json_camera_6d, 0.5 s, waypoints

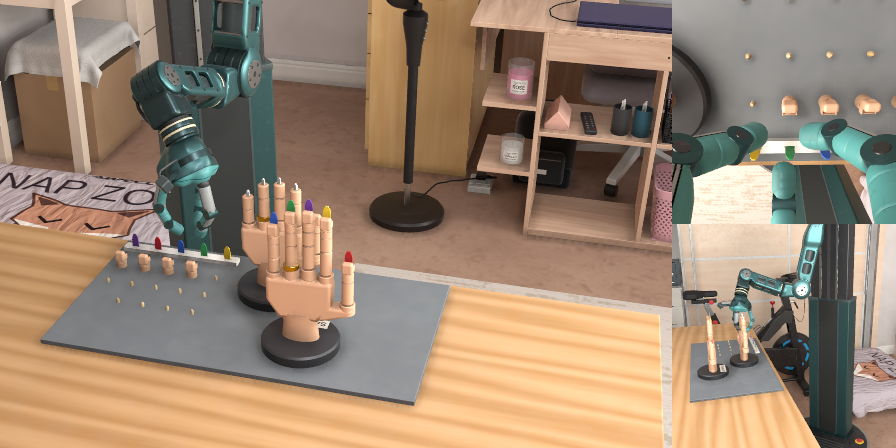R -244 2 1729, 0 88 48, -70 -35 63, 27, tips 0 -23 152, 19 11 152, -19 11 152. Base. Camera 1792, 1 -88 -48
{"arm": {"position": [-0.244, 0.002, 1.729], "rotation": [-0.716, 0.334, -0.613, -0.699, -0.345, 0.627], "gripper": 0.027, "thumb": [0.000, -0.023, 0.152], "index": [0.019, 0.011, 0.152], "middle": [-0.019, 0.011, 0.152]}, "base": [0.000, 0.000, 0.000]}

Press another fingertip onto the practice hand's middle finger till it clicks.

{"arm": {"position": [-0.250, 0.038, 1.751], "rotation": [-0.715, 0.330, -0.616, -0.699, -0.346, 0.626], "gripper": 0.027, "thumb": [0.000, -0.021, 0.152], "index": [0.019, 0.011, 0.152], "middle": [-0.019, 0.011, 0.152]}, "base": [0.000, 0.000, 0.000]}
